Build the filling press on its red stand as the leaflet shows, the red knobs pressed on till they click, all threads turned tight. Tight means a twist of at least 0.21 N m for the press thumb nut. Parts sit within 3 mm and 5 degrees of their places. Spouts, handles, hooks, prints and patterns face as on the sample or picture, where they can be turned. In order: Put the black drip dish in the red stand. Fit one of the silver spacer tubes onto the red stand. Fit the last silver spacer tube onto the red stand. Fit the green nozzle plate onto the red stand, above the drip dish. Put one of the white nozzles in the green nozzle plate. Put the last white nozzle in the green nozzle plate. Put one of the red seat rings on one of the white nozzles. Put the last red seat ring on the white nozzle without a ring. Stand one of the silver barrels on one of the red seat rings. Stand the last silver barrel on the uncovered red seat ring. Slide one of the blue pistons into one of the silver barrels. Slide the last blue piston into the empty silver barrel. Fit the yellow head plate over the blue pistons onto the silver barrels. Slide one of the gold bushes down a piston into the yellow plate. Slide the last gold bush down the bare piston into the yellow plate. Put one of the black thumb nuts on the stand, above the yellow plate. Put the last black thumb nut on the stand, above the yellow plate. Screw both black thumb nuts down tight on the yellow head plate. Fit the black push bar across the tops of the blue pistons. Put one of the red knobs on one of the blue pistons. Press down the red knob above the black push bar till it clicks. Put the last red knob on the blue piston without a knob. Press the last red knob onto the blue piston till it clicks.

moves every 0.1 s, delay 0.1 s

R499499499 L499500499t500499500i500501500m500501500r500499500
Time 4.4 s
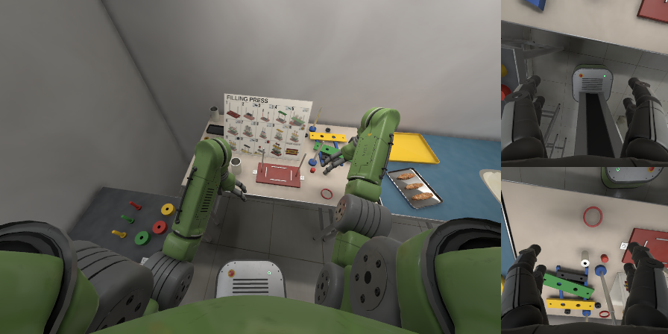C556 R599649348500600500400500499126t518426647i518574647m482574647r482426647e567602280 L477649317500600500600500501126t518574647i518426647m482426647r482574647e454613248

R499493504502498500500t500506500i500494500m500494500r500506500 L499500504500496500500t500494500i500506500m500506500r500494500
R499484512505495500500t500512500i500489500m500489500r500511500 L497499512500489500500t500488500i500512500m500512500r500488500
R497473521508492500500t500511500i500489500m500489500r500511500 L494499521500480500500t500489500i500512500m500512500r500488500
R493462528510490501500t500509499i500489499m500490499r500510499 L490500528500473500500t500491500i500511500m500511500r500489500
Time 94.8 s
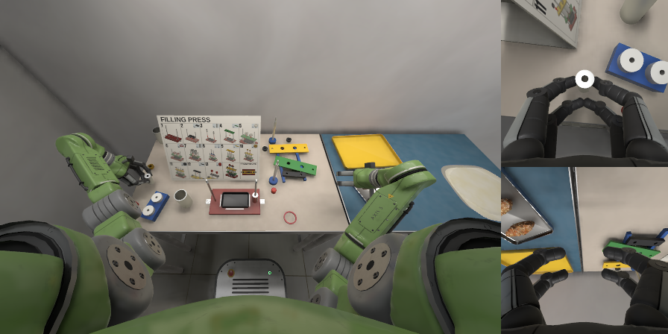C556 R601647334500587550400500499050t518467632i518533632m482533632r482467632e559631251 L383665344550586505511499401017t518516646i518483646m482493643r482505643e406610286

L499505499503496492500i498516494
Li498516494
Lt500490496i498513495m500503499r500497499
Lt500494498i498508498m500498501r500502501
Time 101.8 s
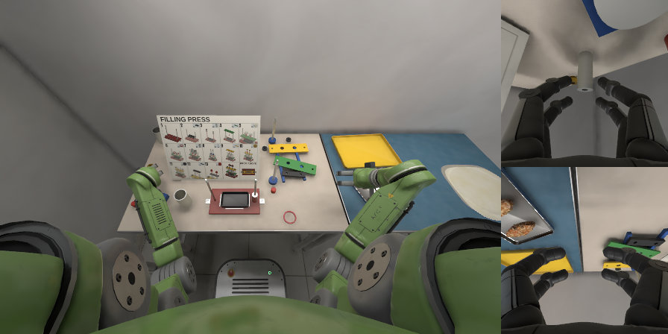C556 R601646334500587550400500499050t518467632i518533632m482533632r482467632e558631252 L385663347450570552428500430038t518527646i518473647m482473646r482527647e449641248

hold
L500500499
L499500499i500502500m500501500r500499500
L499500500500500501500t500496499i500507498m500506498r500493498
L499499500t500499500i500502500m500502500r500498500
L499499500t500498500i500504500m500503500r500497500
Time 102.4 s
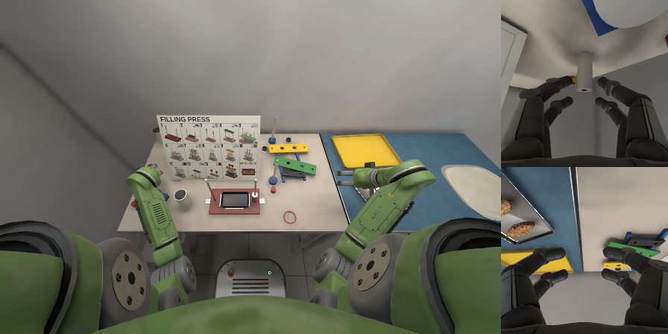C556 R601646334500587550400500499050t518467632i518533632m482533632r482467632e558631252 L384663347449569551428499430033t518525646i518476646m482476645r482523646e449641248

Lt500494499i500508498m500508499r500492498
L500500499t500496501i500504501m500503501r500497501
Lt500492501i500504501m500507501r500497501
Lt500497501i500502501m500502501r500498501
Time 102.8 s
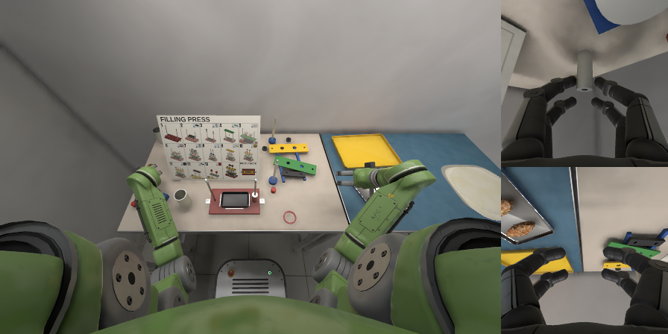C556 R601646334500587550400500499050t518467632i518533632m482533632r482467632e558631252 L384663347449569551428499430023t518521646i518481646m482480646r482519646e449641249

Lt500495500i500505500m500504500r500496500
Lt500498500i500502500m500501500r500499500
Lt500494498i500508498m500507498r500494498
Lt500490496i500514494m500512495r500489495
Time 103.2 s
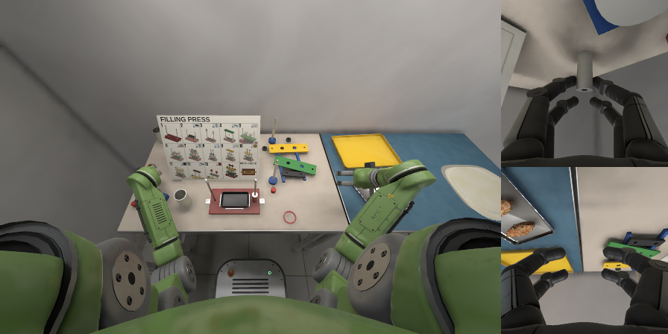C556 R601646334500587550400500499050t518467632i518533632m482533632r482467632e558631252 L384663347449569551428499430020t518518647i518482647m482484646r482517646e449641249

Lt500487495i500518493m500515494r500485494
Lt500488495i500517493r500489496
Lt500487495i500517493m500507497
Lm500506498
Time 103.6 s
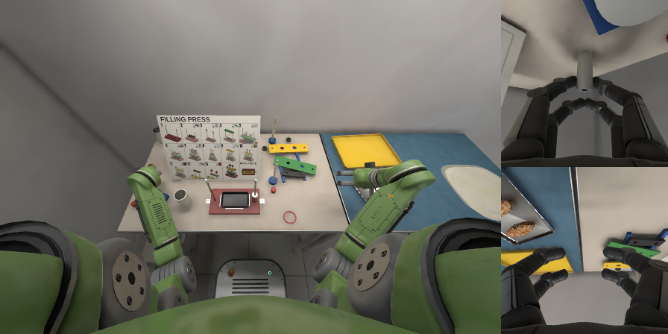C556 R601646334500587550400500499050t518467632i518533632m482533632r482467632e558631252 L384663347449569551428499430017t518516647i518483646m482494643r482507643e449641249

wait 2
Rt500495505i500505505m500505505r500495505
Rt500486511i500517513m500518513r500482513
Rt500473514i500527515m500527515r500473515
Rt500467510i500530510m500530510r500470510
Rt500477504
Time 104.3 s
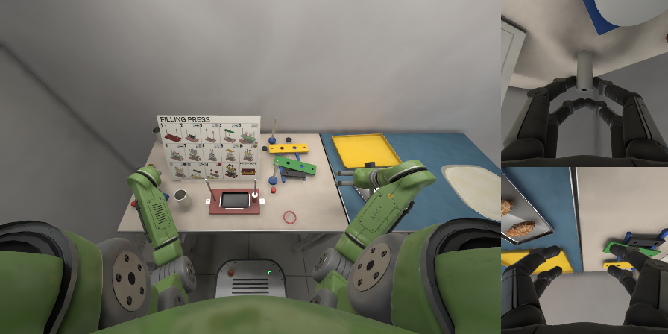C556 R601646334500587550400500499092t518447646i518555646m482555646r482445646e558631252 L384663347449569551428499430017t518516647i518483646m482495643r482507643e449641248

Rt500487500
Rt500494499i500507499m500507499r500493499
hold
Rt500497499 Lr500495498
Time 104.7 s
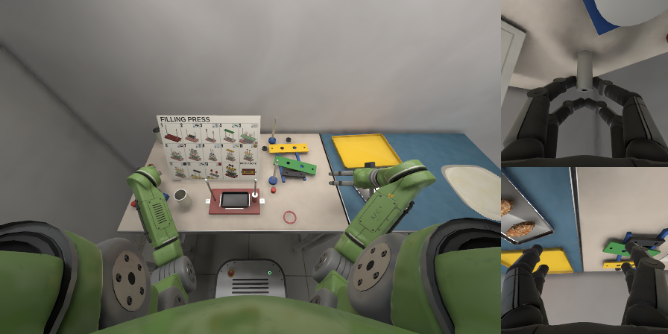C556 R601646334500587550400500499126t518427647i518572647m482572647r482428647e558631252 L384663347449569551428499430017t518516647i518483646m482495643r482507643e449641248

Rt500505500i500497500m500497500r500503500 L501497499500501500500
Rt500512500i500490500m500490500r500510500 L505487499500502500500
Rt500513500i500488500m500488500r500512500 L510475499500503500500
Rt500510500i500489500m500489500r500511500 L523465499500506500500
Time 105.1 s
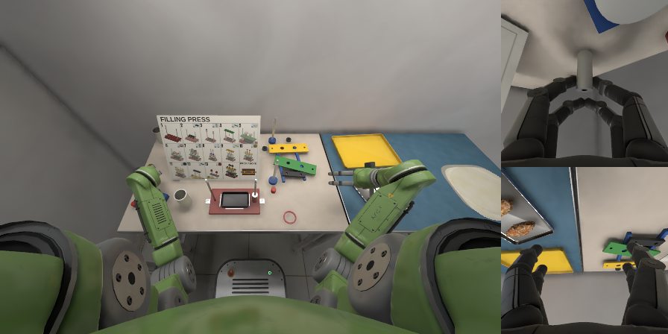C556 R601646334500587550400500499116t518434647i518567647m482567647r482433647e558631252 L386659347450569552427499432017t518516647i518483646m482495643r482507643e449640248

Rt500506500i500489500m500489500r500511500 L536459500500508500500
Rt500505500i500489500m500489500r500511500 L544457500500509499500
Rt500504500i500489500m500489500r500511500 L547457500500509499500
Rt500506500i500489500m500489500r500511500 L549459498500509500500
